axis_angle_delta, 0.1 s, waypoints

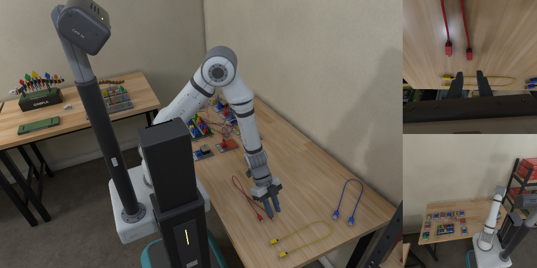R -246 -338 55, -49 -10 -87, 21 -98 0, 26. Base. Camera -747 101 910, 76 -27 -60, -38 -92 -7

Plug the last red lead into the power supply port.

position: 1.5 0.2 -1.0; rotation: -0.04 0.98 -0.21 7.2
base: 0.1 0.0 0.0
